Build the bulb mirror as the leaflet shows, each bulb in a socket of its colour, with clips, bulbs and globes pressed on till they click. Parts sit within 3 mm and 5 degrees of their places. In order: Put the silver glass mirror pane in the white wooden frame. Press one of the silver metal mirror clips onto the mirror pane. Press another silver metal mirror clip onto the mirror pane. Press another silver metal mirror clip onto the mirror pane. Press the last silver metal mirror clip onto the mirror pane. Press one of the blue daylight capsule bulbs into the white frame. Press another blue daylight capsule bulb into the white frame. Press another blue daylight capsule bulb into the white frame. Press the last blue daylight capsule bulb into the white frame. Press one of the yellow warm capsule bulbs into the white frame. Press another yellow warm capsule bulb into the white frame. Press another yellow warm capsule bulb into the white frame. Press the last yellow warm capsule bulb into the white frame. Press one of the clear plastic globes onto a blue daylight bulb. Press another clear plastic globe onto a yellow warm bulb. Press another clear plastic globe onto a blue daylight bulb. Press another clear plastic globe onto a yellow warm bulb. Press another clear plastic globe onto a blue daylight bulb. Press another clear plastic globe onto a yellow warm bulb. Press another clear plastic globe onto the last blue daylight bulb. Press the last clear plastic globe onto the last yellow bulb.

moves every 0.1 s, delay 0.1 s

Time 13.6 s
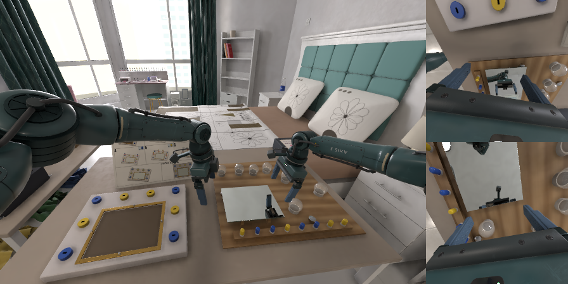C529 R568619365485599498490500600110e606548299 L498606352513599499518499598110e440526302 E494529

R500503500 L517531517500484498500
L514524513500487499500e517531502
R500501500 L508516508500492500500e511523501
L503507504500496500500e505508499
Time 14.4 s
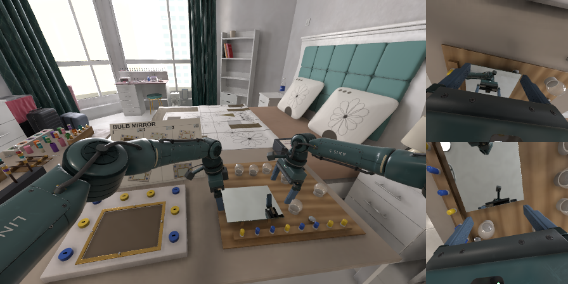C529 R568621365485599498490500600110e605549300 L507621359515599501491500600110e451543305 E494529

hold
R501508499 L501508500
R501517498501501500500 L502516499
R502522497 L503520498
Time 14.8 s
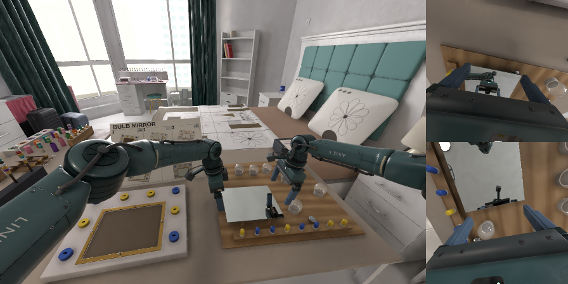C529 R568623365485599499490500600110e605549300 L507623359515599501491500600110e452544305 E494529

R502521497500500501500 L503520499
R501520497500500501500 L502518499
R500518498 L502517498
R499511498 L503510499
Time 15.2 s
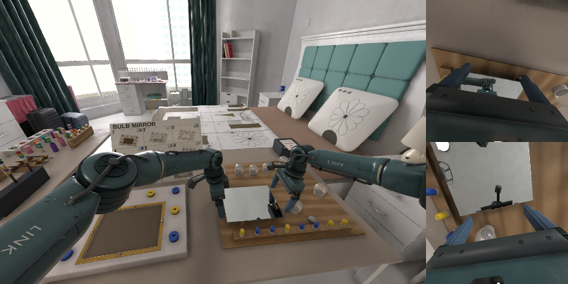C529 R568632363484599499491500600110e605553299 L508631359515599501491500600110e454550304 E494529

R497504499 L504504500
R496500499 L504500501
R495500500 L504500500
R495500500 L505500500
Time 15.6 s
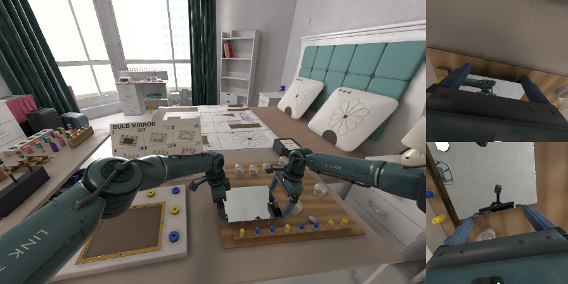C529 R568634363484599499491500600110e605554299 L509633359515599501491500600110e456552304 E494529

R494499500 L506500500500500499500
hold
hold
L506500499
hold
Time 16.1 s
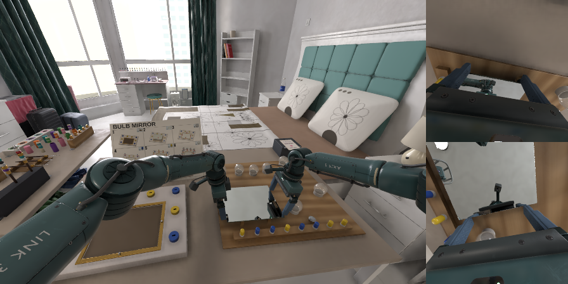C529 R568634363486599499491500600110e605554300 L509633359515599501491500600110e456553303 E494529

hold
R493489500 L506490499
R493479499 L506479499
R488471498 L501470498
R480471496e501485500 L493471496
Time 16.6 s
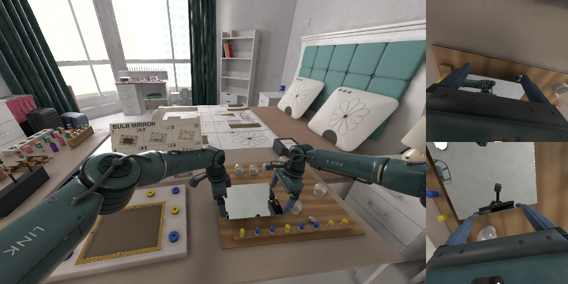C529 R567629363486599499491500600110e606552299 L509628359514599501491500600110e455550304 E494529

R465478494500499502500 L479479493
R453488491 L466489490500499498500
R445496489 L459495488
R443497488499498503500 L457497487500499498500
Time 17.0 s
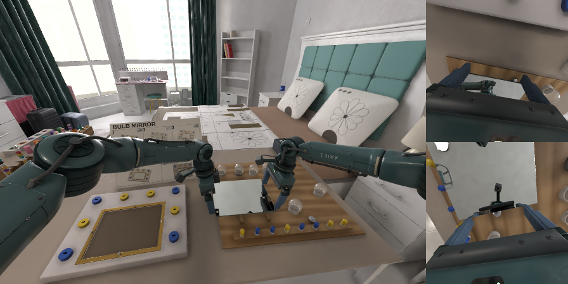C529 R555622360486599499491499600110e604548301 L496622356514599502490500600110e442541305 E494529

R443498487 L457498486
R442498487 L456498487500499498500e457488489
R443498487500498502500e472498516 L457498487
R443498488e469497516 L457497487500499498500
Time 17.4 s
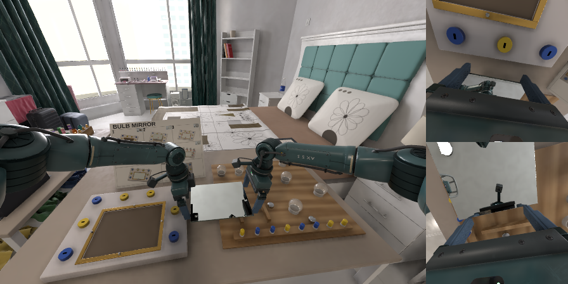C529 R534622356486599499490500599110e595548306 L476621351514599502489500599110e422535302 E494529

R443498487 L457497487500499498500
R443498487500498503500 L457498488500499498500
R442497487 L456498488500498498500
R442498487 L456498488
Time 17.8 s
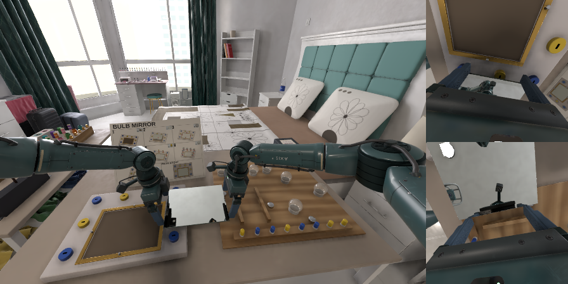C529 R513622352486599499488500599110e583548312 L455621345514599502488500599110e405533294 E494529

R442498486500498503500 L456498488e463506473
R443498486 L456498488
R443498486500498502500 L456498488500498498500
R443498487500498502500 L457498488
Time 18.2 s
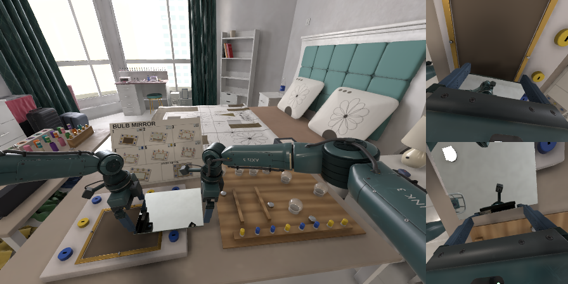C529 R492622348486599499487500599110e567549316 L434621340514599502487500599110e390534284 E494529

R443498486 L456498488e473511470
R444498486500498503500 L457498489500498498500
R446497487 L459499489
R451498488 L464499491
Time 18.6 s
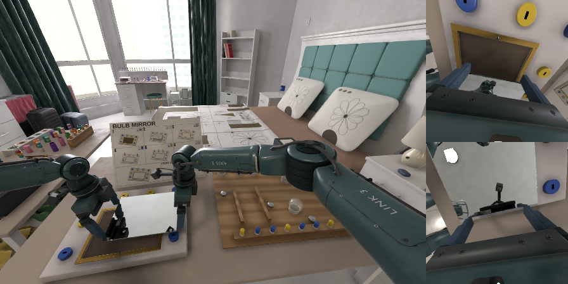C529 R472622344487599499486500599110e549550316 L414621335514599502485500599110e379537271 E494529

R460500489 L473500492
R467502491499498503500 L480501494
R476503493 L489503497500499498500
R485504495 L497504500
